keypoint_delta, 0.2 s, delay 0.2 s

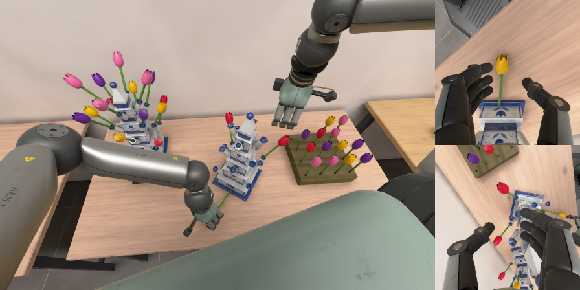R 206 435 411, 3 99 13, -28 13 -95, 44, tips 0 -32 145, 23 30 147, 0 30 147, -23 30 147. L -46 732 185, 3 100 5, -83 -1 56, 50, tips 0 35 145, 23 -33 147, 0 -33 147, -23 -33 147. Base. Head -19 55. Camera 830, 0 83 56, 100 0 0

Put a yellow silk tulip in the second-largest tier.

R520517519505498504483500504t500500500i500500500m500500500r500500500 L514523495505501500496501503t500500500i500501500m500501500r500501500 B500500500
